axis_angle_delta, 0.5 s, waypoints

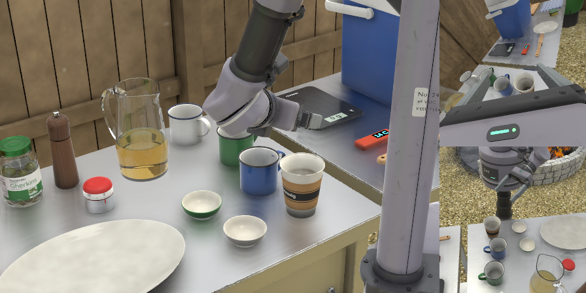R 415 324 1161, 87 -19 -46, -26 -96 -11, 110. Camera -698 208 1708, 86 18 -48, 19 -98 -3

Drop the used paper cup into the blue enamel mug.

position: 6.1 -1.1 -5.4; rotation: -0.06 0.88 0.47 35.5
